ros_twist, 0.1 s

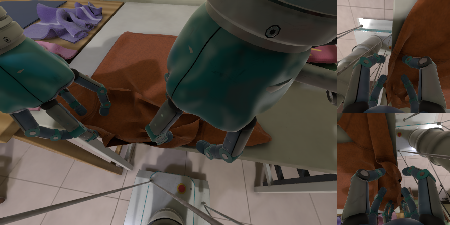R 228 -3 72, 2 15 -99, -65 75 10, 50, tips 0 -32 123, 32 0 123, 0 32 123, -32 0 123. L 228 168 33, -4 -16 -99, 66 74 -15, 50, tips 0 32 123, 32 0 123, 0 -32 123, -31 0 123. Base. Head 9 57. Camera 146 11 224, 53 8 -84, 15 -99 0

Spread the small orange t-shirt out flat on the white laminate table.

right_twist: {linear: {x: 0.030, y: -0.032, z: 0.055}, angular: {x: -0.04, y: 0.00, z: 0.29}}
right_gripper: {position: 0.050}
right_thumb: {thumb_x: 0.000, thumb_y: 0.000, thumb_z: 0.000}
right_index: {index_x: 0.000, index_y: 0.000, index_z: 0.000}
right_middle: {middle_x: 0.000, middle_y: 0.000, middle_z: 0.000}
right_ring: {ring_x: 0.000, ring_y: 0.000, ring_z: 0.000}
left_twist: {linear: {x: 0.023, y: 0.005, z: 0.044}, angular: {x: -0.10, y: 0.17, z: -0.04}}
left_gripper: {position: 0.050}
left_thumb: {thumb_x: 0.000, thumb_y: 0.000, thumb_z: 0.000}
left_index: {index_x: 0.000, index_y: 0.000, index_z: 0.000}
left_middle: {middle_x: 0.000, middle_y: 0.000, middle_z: 0.000}
left_ring: {ring_x: 0.000, ring_y: 0.000, ring_z: 0.000}
cmd_vel: {linear: {x: 0.000, y: 0.000}, angular: {z: 0.00}}
head: {pan: 0.00, tilt: 0.00}
